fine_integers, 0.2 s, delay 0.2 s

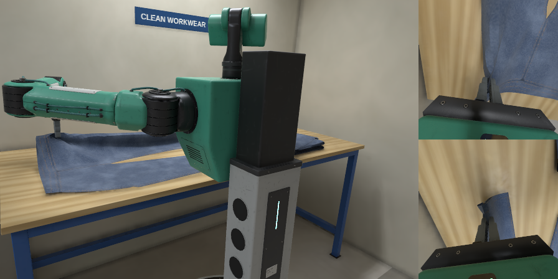R 716 -457 912, 5 -1 -100, -100 -1 -5, 5. L 688 445 923, 3 1 -100, -100 -1 -3, 6. Base. Camera -679 604 1248, 79 -55 -25, -56 -83 5
71641,-45704,91163,-22122,21908,-582,475,68806,44479,92283,-22096,21905,-256,637,0,0,0

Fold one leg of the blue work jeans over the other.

65323,-45896,93308,-21867,21637,-1039,0,63699,44462,96289,-21841,21637,-726,631,-2,3,-4
